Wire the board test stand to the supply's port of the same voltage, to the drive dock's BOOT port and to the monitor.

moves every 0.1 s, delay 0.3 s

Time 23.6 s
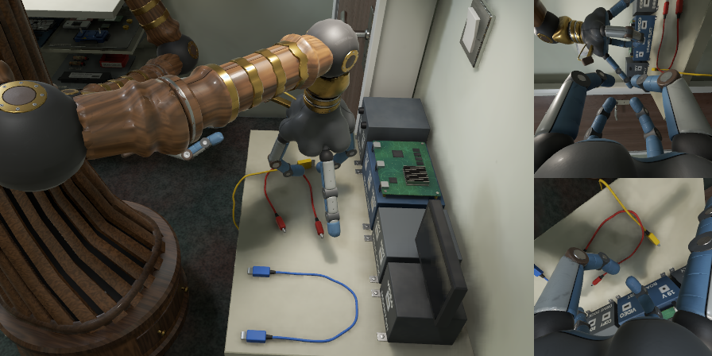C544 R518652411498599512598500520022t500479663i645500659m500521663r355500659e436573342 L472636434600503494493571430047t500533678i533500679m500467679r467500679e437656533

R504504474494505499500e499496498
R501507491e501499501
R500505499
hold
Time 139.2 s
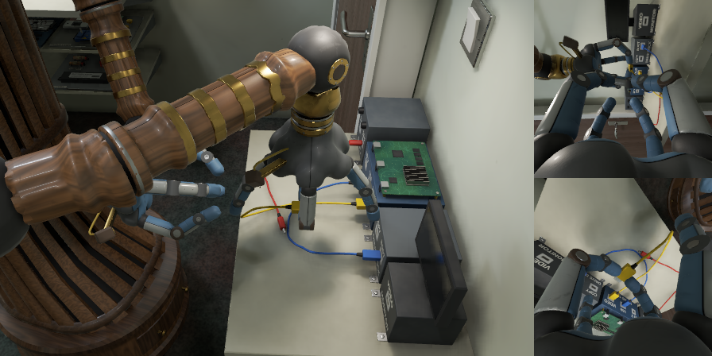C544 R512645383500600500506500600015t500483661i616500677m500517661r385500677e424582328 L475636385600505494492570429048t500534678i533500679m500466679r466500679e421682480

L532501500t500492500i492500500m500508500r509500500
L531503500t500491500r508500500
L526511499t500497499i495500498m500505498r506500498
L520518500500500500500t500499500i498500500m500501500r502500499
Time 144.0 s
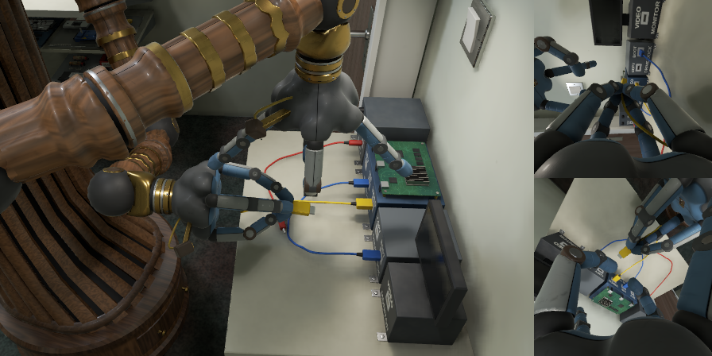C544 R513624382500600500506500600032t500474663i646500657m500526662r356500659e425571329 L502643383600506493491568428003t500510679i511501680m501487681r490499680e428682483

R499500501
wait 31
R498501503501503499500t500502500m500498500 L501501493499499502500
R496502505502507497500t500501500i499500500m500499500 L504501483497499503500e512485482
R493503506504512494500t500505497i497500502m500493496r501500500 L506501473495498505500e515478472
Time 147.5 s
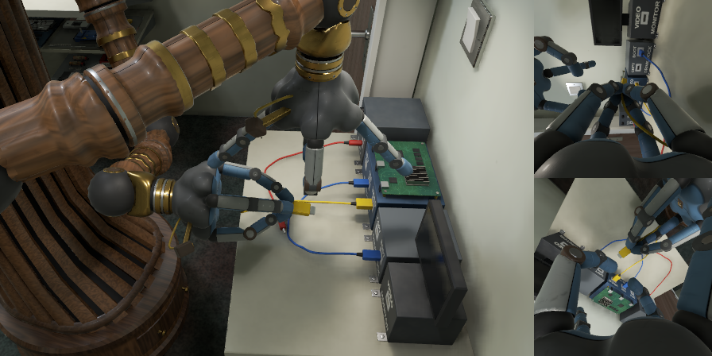C544 R513623382500600500506500600032t500474663i646500657m500526662r356500659e425571330 L502644383600506493491568428003t500510679i511501680m501487681r490499680e428682483

R492504508505515493500t500503500i500501500m500497500r498500498 L509501467494497507500
R491504509504516493500t500503498i499500502m500495497r499500499e486507488 L509501463494497508500
R492504510504516492500t500499502i501500499m500501502r495500496e485504488 L511502463493498508500
R492503510504516491500t500501499i499500501m500497499r497500497 L513503465493498508500
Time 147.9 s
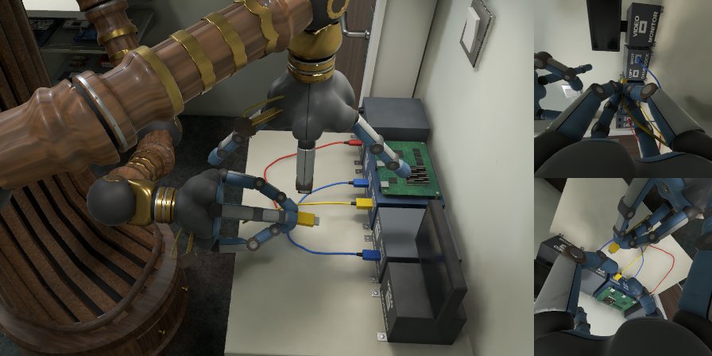C544 R512624384505600503517496599028t500476662i644500658m500524662r357500660e422573327 L504644376599510495490565425003t500510679i511501680m501487681r490499680e431676476

R492504510503516492500t500506497i497500502m500491495r501500500 L516505467493498508500
R491504510502516492500t500501500i503500497m500499500r499500499 L522509474493498508500
R492504510502516491500t500504498i501500499m500495497r503500502 L528513482494499508500
R492504510501516491500t500497503m500506504r497500498 L531517489496500505500
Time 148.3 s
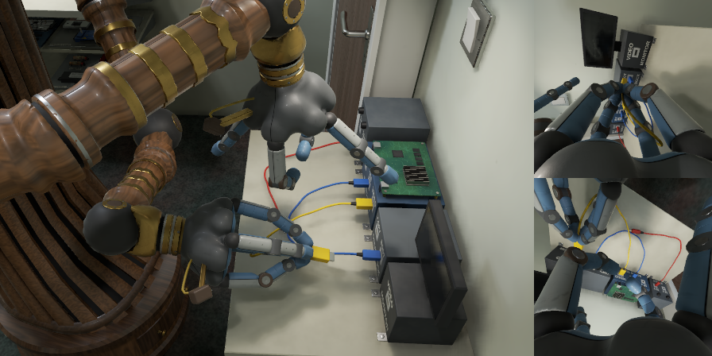C544 R509626388519598505540487591023t500478662i642500661m500521661r356500659e415575321 L509645359598521499487556418003t500510679i511501680m501487681r490499680e434663459

R492504510500515492500i503500497 L530519495
R493504508500511494500i508500493m500506504e497499498 L521514499499501501500
R496503505500507496500e498497499 L510507501
R497501503500504498500i505500496e500500500
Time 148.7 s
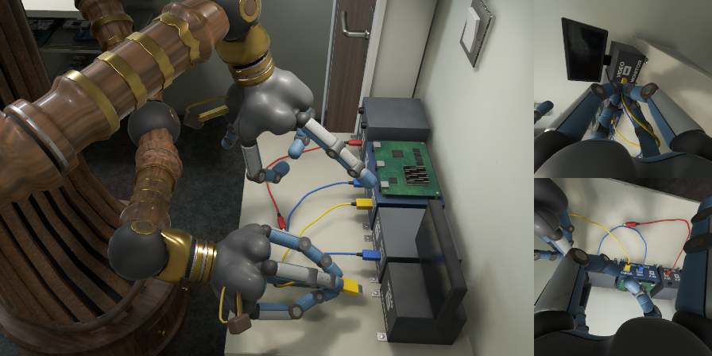C544 R506627391533594501559478578014t500482660i640500663m500516659r357500660e410577318 L521651349595530500485548413003t500510679i511501680m501487681r490499680e436652450

Ri502500498
hold
hold
L500500502
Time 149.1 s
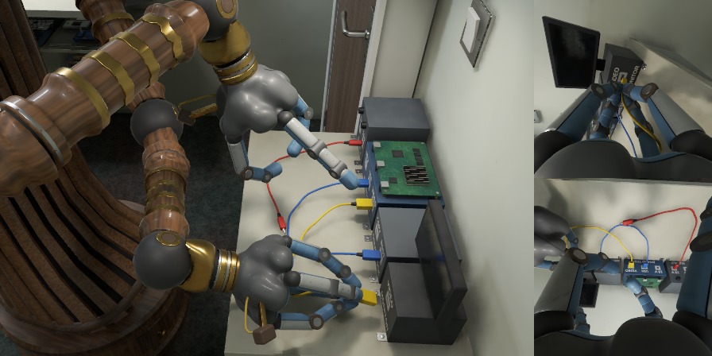C544 R504628393539592496567474569023t500479663i646500658m500522663r355500658e410577318 L527655349595531500484547413003t500510679i511501680m501487681r490499680e438651450

hold
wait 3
L503498501495497502500
L506496501491495504500
L506497500493497503500
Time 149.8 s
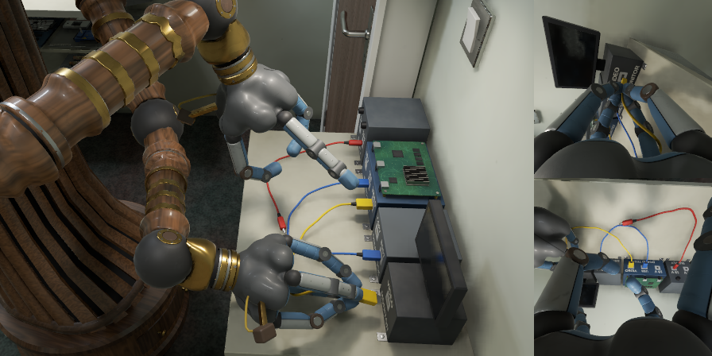C544 R504628393539592496567474569023t500479663i646500657m500522663r355500658e410577318 L527655349595531499484547413003t500510679i511501680m501487681r490499680e438651450

L505500501497499501500
L504500501498499500500
L503501501496499500500
L502504501494498500500
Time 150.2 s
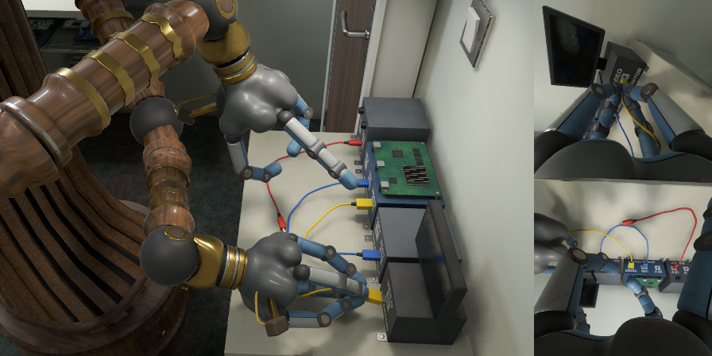C544 R504628393539592496567474569023t500479663i646500657m500522663r355500658e410577318 L529654348594535501487539409003t500510679i511501680m501487681r490499680e438648448

R500500501 L503507501492496500500
L504509501492496500500
L504510501494498501500
L506511501497499501500
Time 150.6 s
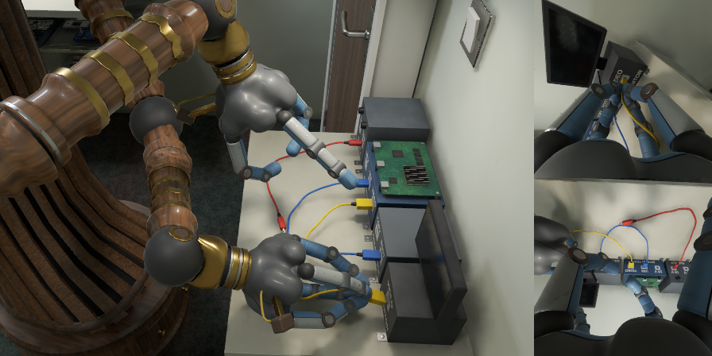C544 R504628393539592496567474569023t500479663i646500657m500522663r355500658e410577318 L530655348594535501489533406003t500510679i511501680m502487681r490499680e438648447

L507511501
L508511502
hold
hold
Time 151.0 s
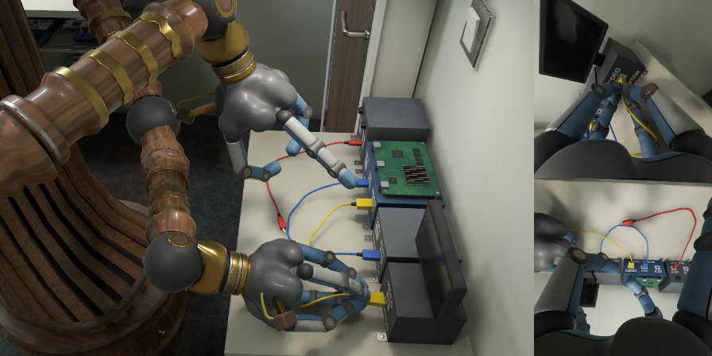C544 R504628393539592496567474569023t500479663i646500657m500522663r355500658e410577318 L530657348594535502493525403002t500509679i511501680m504487681r490499680e437647446

hold
L510509502
L512511502
L514511502
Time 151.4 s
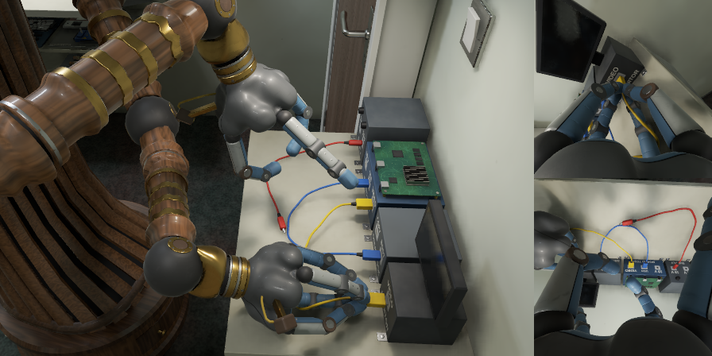C544 R504628393539592496567474569023t500479663i646500657m500522663r355500658e410577318 L530658348594534503494525403002t500509679i511501680m504487681r490499680e437647446

L517509502
hold
hold
L514507502
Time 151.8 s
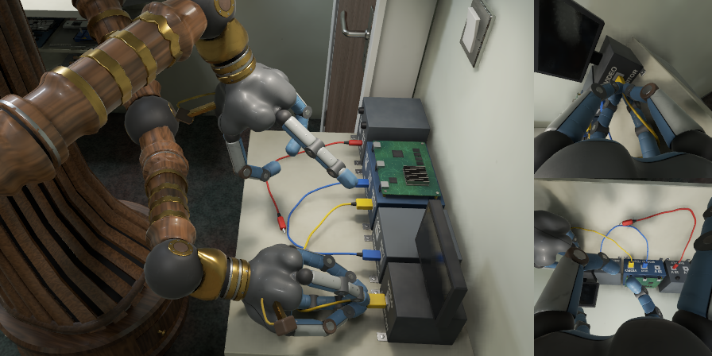C544 R504628393539592496567474569023t500479663i646500657m500522663r355500658e410577318 L530659348594534503494525403002t500509679i510501680m503487680r488500681e437647446

Lm497520489
L513507502
L509505502
L504504502i481500489
L500502502
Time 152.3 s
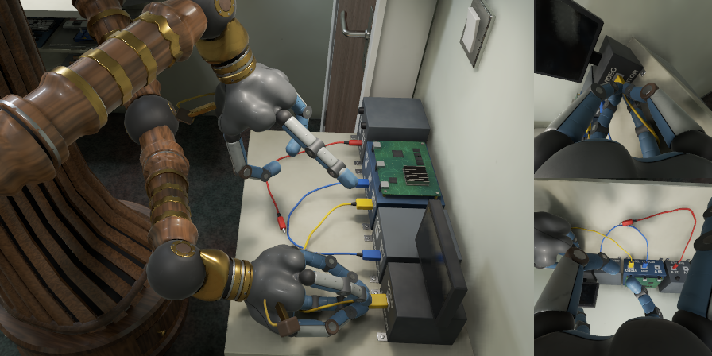C544 R504628393539592496567474569023t500479663i646500657m500522663r355500658e410577318 L531659348594534503494525403002t500509679i511500680m503487680r488500681e437646446

L497501502
L497501502
hold
hold
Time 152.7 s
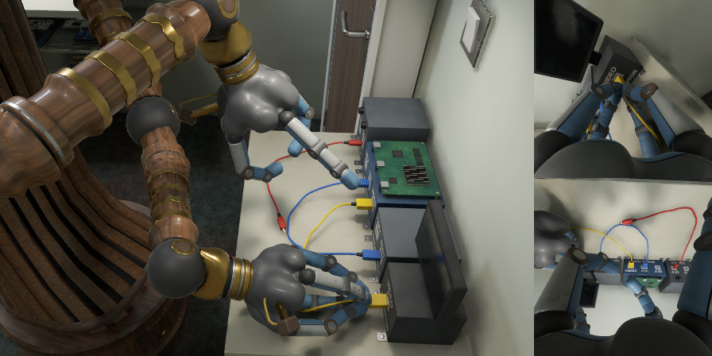C544 R505628393539592496567474570023t500479663i646500657m500522663r355500658e410577318 L531659348594535503493525403002t500509679i511500680m503487681r488500681e437647446

hold
R499501505500502501500 L498501501500501502500
R500502510501504502500 L498500501500501504500t500494496i488500492m498513492r513500491
R501503514502506504500 L498500501501500507500t500504498i500500496m498501496r501501495
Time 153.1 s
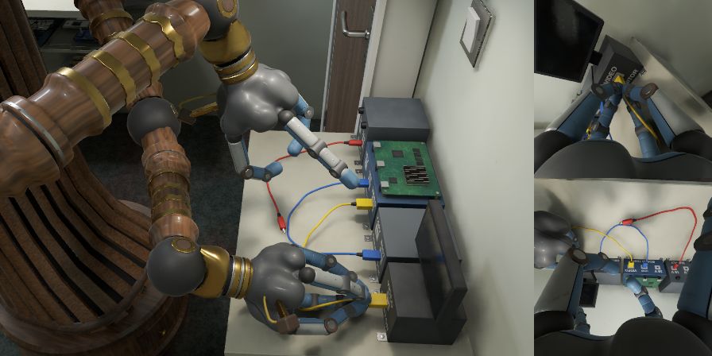C544 R505628393539592496567474569023t500479663i646500657m500522663r355500658e410577318 L531659348594535502493525403002t500509679i511500680m502487681r488500681e437648447

R501503516502507505500 L499499501501500510500t500511500i509500499m498493498r492500498
R501503518502508506500 L499499501500500511500t500511500i510500499m498491499r491500498
R500503519502508506500e519495515 L498498502502502510500t500503501i504500500m499497500r496500500
R501503519502508505500 L499498502513508508500t500504500i505500500m500495500r493500500
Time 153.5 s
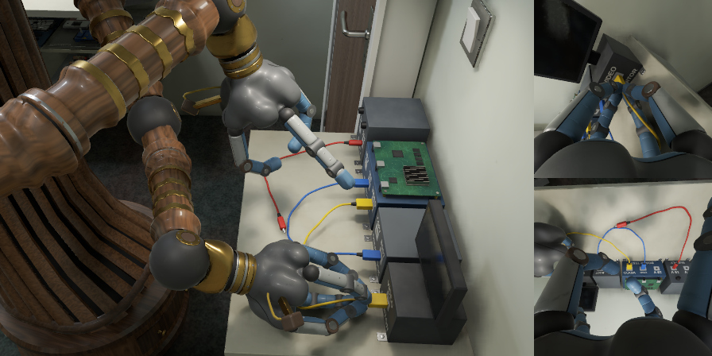C544 R505629398535594496573476564023t500479663i646500657m500522663r355500658e414576320 L531659348591542502491525404005t500512678i513500679m501487679r487500679e438647446

R501503518503508505500 L499498501523514506500t500503500m500497500r493500500
R501504518504508505500 L499499501527516503500
R501504517503508505500 L499500501526516499500r499500501
R501503518503508505500 L498500501516510495500
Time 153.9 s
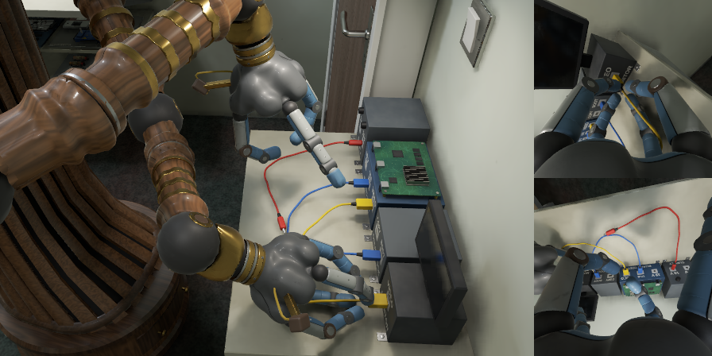C544 R505630405526596496582480553023t500479663i646500657m500522663r355500658e422575327 L530659348585553502479536409020t500520679i520500678m500480678r479500678e439644445

R501503519504508505500 L498499502505503492500r502500500e502504505
R500504518504508504500 L498495502500500493500r502500500
R500504517504508504500 L499489502499500495500
R501503517504508504500 L498482501499500496500
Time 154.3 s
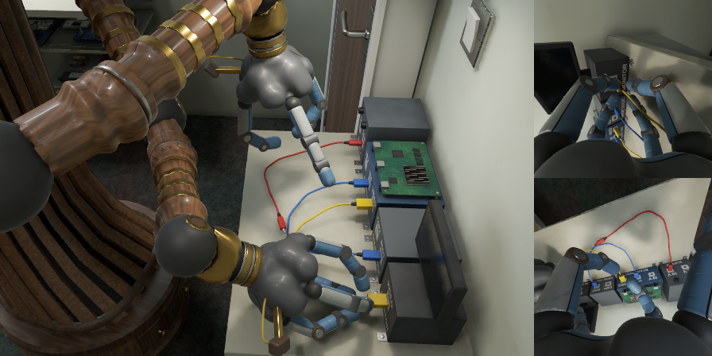C544 R506632413518598498590484541023t500479663i646500657m500522663r355500658e429577332 L530658348587549502467563430024t500522679i522500678m500478679r476500679e441643445

R501503518504508504500e510502511 L495479501499500496500t500503500i503500500m500496500r497500500
R501504518504508504500 L486477501500500495500t500509500i509500500m500491500r491500500
R500505518504508504500 L478479505500500495500t500511500i511500500m500489500r489500500
R500506517505508504500 L474485516500500496500
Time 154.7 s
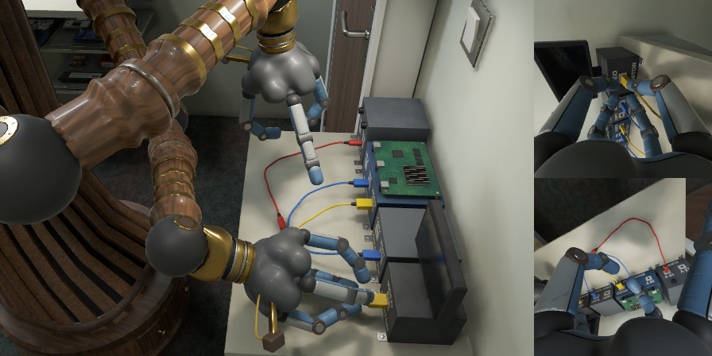C544 R506633420511599503595488528023t500479663i646500657m500522663r355500658e434579337 L530652349591542502472564429025t500522679i522500678m500478679r477500679e441644447

R501506517505508504500 L474491529500500496500t500503500
R501506517505508503500 L473493537500500495500
R501506517505508503500 L472492542500500495500
R500508516505508503500 L470492542500500494500e495531530
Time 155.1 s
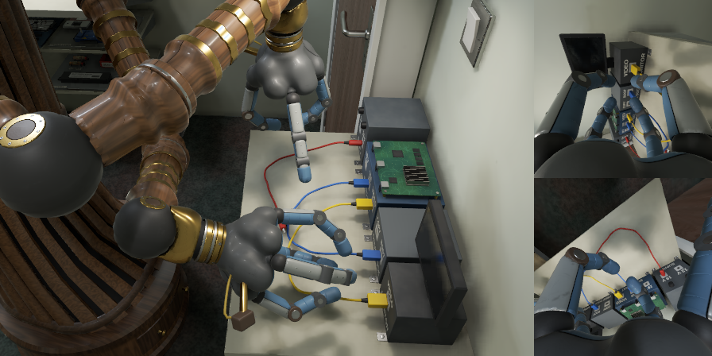C544 R506635428506599509599493515023t500479663i646500657m500522663r355500658e438581342 L520644353593536501475566429046t500533679i533500678m500467678r467500679e440649450

R500509515505508503500e503508504 L470493543500499494500
R500510515505507502500 L469494543500499495500
R500511515504506502500 L469494543500500495500
R500515515 L469496543501500494500
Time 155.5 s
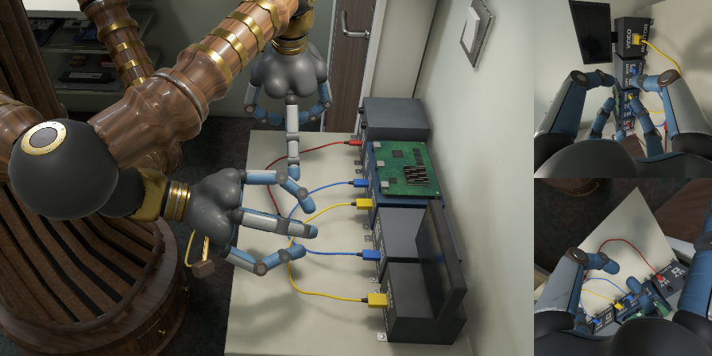C544 R507638435502599516600498502023t500479663i646500657m500522663r355500658e440586345 L507640371596529498478567429047t500534679i534500678m500466678r466500679e437664463

R500518513 L470497543501499494500
R500520509 L470498543500499494500
R500520506 L469499543500499494500
R499513503 L468500543500499495500
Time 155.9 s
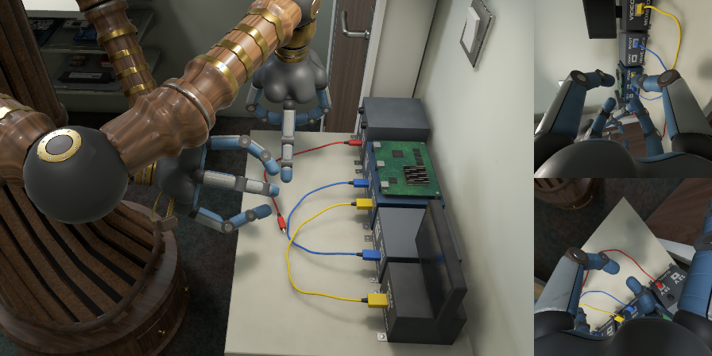C544 R507644441501598520600500495023t500479663i646500657m500522663r355500658e442590347 L494637389597522496482569430047t500534679i534500678m500466678r466500679e431677477

R499507501 L469501543500499495500
L469502543500500494500
L469502542500500494500
L470502542500499494500
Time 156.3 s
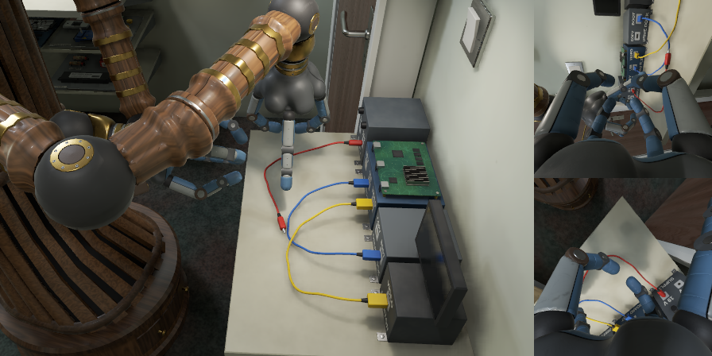C544 R508651443501598520600500495023t500479663i646500657m500522663r355500658e442595348 L481636408599515496486569429047t500534679i534500678m500466678r466500679e419688492

L470502540500499495500
R499501501 L476502532500500496500
L484502522501500496500
L492502512
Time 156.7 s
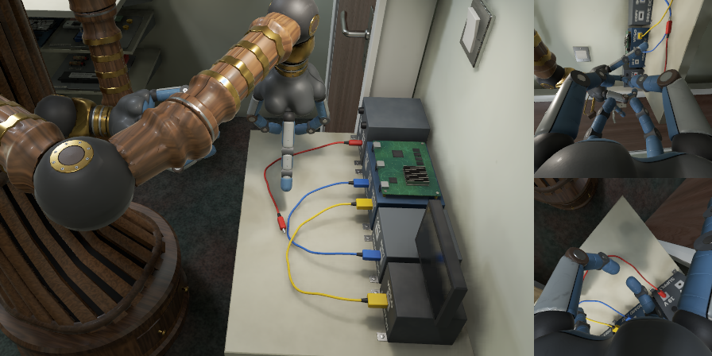C544 R508651443501598520600500495023t500479663i646500657m500522663r355500658e442595348 L468636426600507494491570429047t500534679i534500678m500466678r466500679e400696509

hold
hold
hold
R499513501e498504498 L499500501
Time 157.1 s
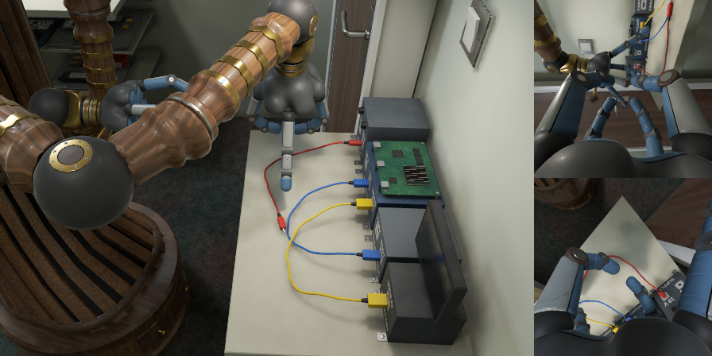C544 R508651443501598520600500495023t500479663i646500657m500522663r355500658e442595348 L462636435600504494493571430047t500534679i534500678m500466678r466500679e385697521

R499526501e498511499
R499528501e498514500
R499522500e499511501
R499514500e499507500
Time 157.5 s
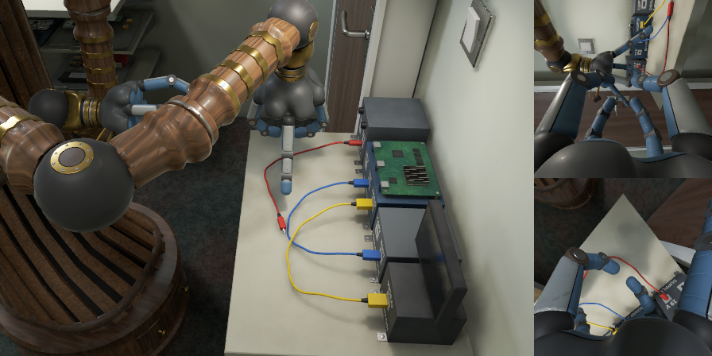C544 R508655443501598520600500495023t500479663i646500657m500522663r355500658e442596348 L462636434600503494493571430047t500534679i534500678m500466678r466500679e385697521

R499507501
R496503499
R491502497
R485502495
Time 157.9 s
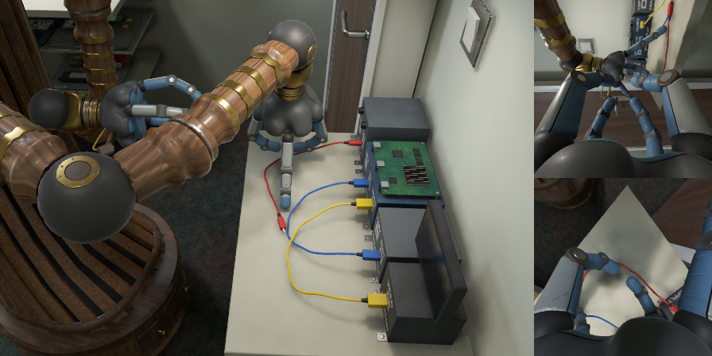C544 R508663443501598520600500495023t500479663i646500657m500522663r355500658e441601348 L462636434600503494493571430047t500534679i534500678m500466678r466500679e385697521

R481501493r502500501
R479500492
R480501492r498500498
R483502494501501500500e489500487
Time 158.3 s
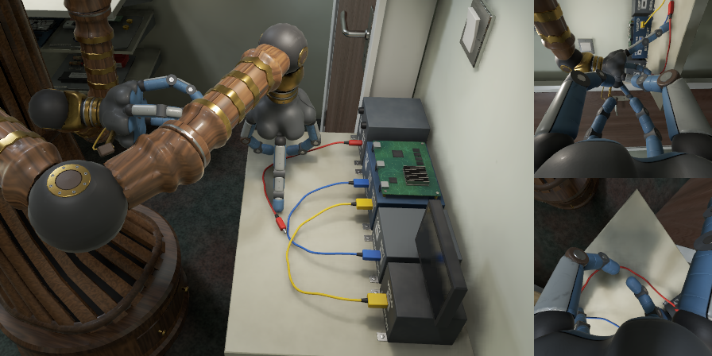C544 R503664441501598520600500495023t500479663i646500657m500522663r355500658e439602346 L462636434600503494493571430047t500534679i534500678m500466678r466500679e386697521

R487500496r494499494
R494490498r495499495
R500479498r495499495
R504468493499500501500r496500496
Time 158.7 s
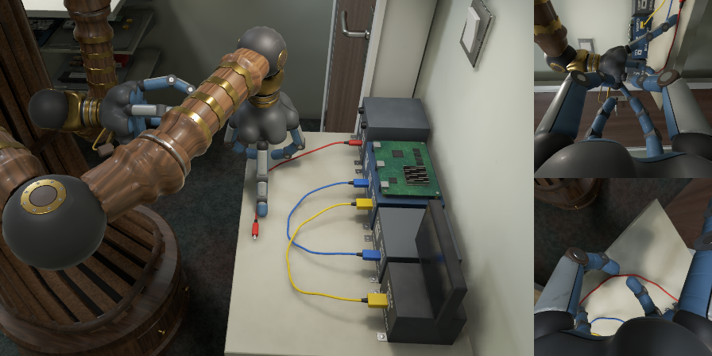C544 R495664438502598520600499495023t500479663i646500657m500522663r357501660e434602340 L462636434600503494493571430047t500534679i534500678m500466678r466500679e385697521

R505463484496500501500r497500497e502473498
R503472470495500500500e494474490
R501486458494500500500r497500497e487482484 Le502500498
R499497452494500501500r497500497e482489481
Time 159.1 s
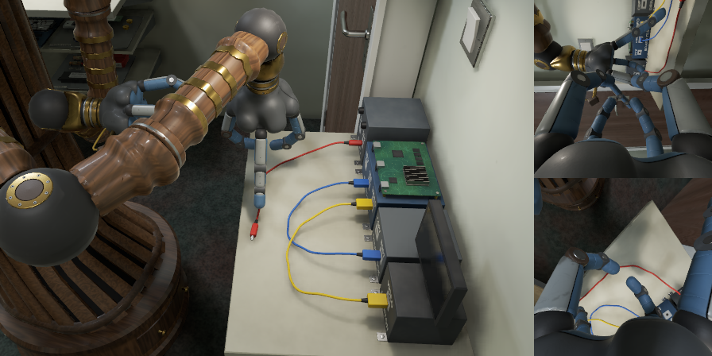C544 R496653435501598519600500494023t500479663i646500657m500522663r357500660e434598338 L462636434600503494493571430047t500534679i534500678m500466678r466500679e385697521

R499501452493500501500r497500497e482490482
R499503452493500501500r497500497e483493484
R499503453493500500500r497500497e482492484
R499510455494500500500r497500497e483497486
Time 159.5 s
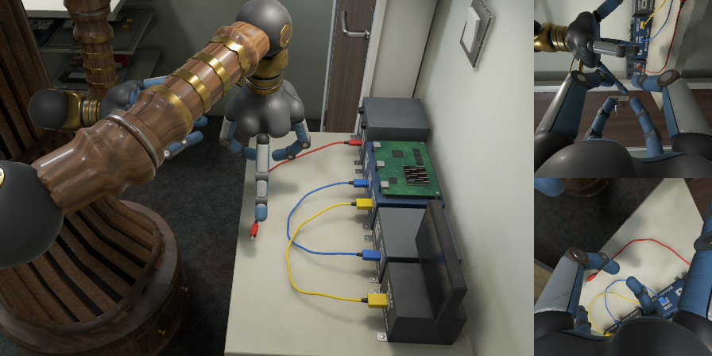C544 R496647415501599511600500494023t500479663i646500657m500522663r359500662e428589331 L462636434600503494493571430047t500534679i534500678m500466678r466500679e385697521

R499516460495500500500r497500497e483503487
R499515476r497500497e491504493 Le501498499
R499511493
R499507501
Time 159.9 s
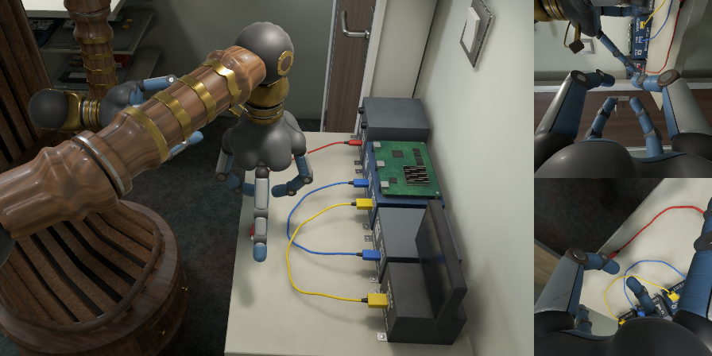C544 R495651394500600502600500495023t500479663i646500657m500522663r361500664e419587324 L462636434600503494493571430047t500534679i534500678m500466678r466500679e386698521

R500501502499500500500
Rr494500495
hold
R498501501500501500500
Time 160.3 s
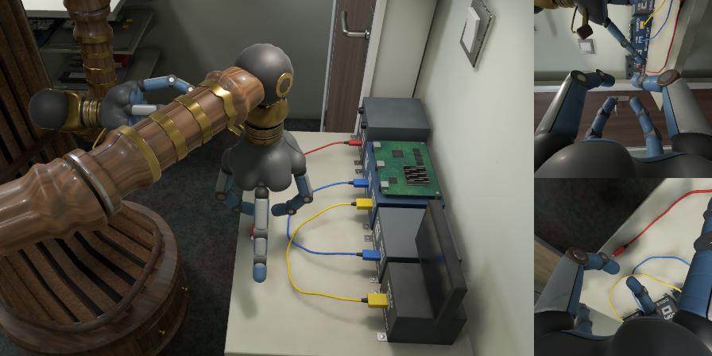C544 R495655390500600500600500495023t500479663i646500657m500522663r363500665e416589322 L462636434600503494493571430047t500534679i534500678m500466678r466500679e385697521

R493507501500503500500r495500496
R487514501500506500500r495500496
R488521501500507500500r495500496
R491525501500507500500r496500496
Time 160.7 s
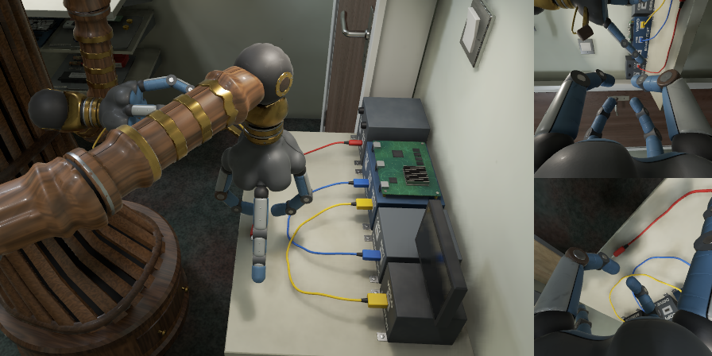C544 R495655389500600500600500493023t500479663i646500657m500522663r360500663e416589322 L462636434600503494493571430047t500534679i534500678m500466678r466500679e385697521

R495524501r498500498e497511499
R499519501r497500497e499507500
R499514501e500506501
R499509501
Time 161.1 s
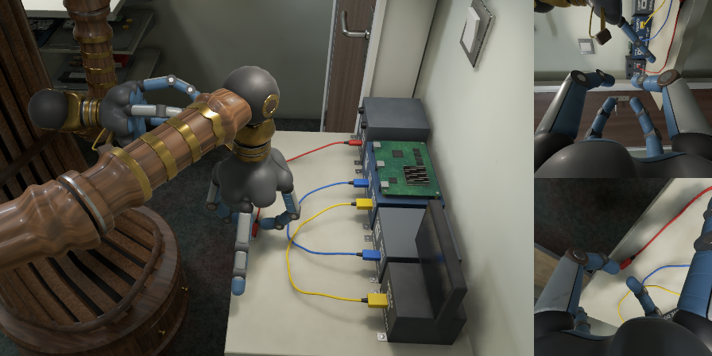C544 R490664389500600500599500483023t500479663i646500657m500522663r357500660e413595320 L462636434600503494493571430047t500534679i534500678m500466678r466500679e385697521

R499506501
R500504501t500502500m500497500r497500497
R500502501t500505500m500495500
hold
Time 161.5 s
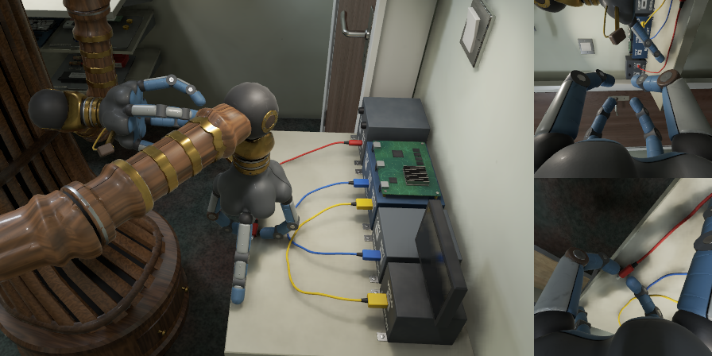C544 R490670389500600500599500483023t500479663i646500657m500522663r357500660e413598320 L462636434600503494493571430047t500534679i534500678m500466678r466500679e385697521

Rt500504501m500496501
Rt500504501m500496501
Rt500504501m500496501
Rt500499500m500499500
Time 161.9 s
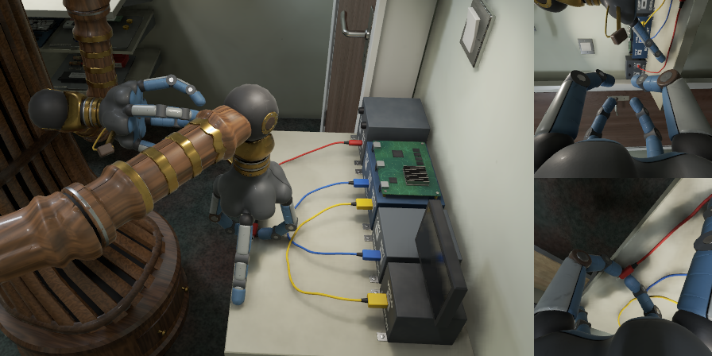C544 R490670389500600500599500483013t500484662i646500657m500517662r357500661e413598320 L462636434600503494493571430047t500534679i534500678m500466678r466500679e385697521

Rt500503496i496500503m500493494r499500499
Rt500508493i493500506m500486489r502500502
Rt500512491i492500506m500483486r506500505
Ri492500506r508500506
